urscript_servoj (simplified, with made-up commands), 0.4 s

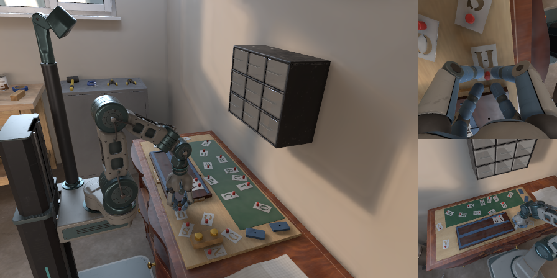R joints 70 -78 -8 141 0 47 -114, 347 -123 44, 0 0 -100, -54 84 0, 24, tips 0 -22 158, 22 0 157, 0 22 157, -22 0 158. Torso joints 508. Base. Camera 91 -989 775, 36 83 -43, 93 -37 4
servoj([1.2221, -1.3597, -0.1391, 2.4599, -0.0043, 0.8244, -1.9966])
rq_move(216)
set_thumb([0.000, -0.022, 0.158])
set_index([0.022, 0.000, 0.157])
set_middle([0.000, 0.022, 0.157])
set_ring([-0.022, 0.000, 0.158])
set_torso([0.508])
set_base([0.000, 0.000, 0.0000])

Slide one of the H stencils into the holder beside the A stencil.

servoj([1.2185, -1.3560, -0.1146, 2.4817, -0.0035, 0.7772, -1.9969])
rq_move(245)
set_thumb([0.000, -0.011, 0.158])
set_index([0.014, 0.000, 0.157])
set_middle([0.000, 0.013, 0.158])
set_ring([-0.014, 0.000, 0.158])
set_base([0.000, 0.000, -0.0001])
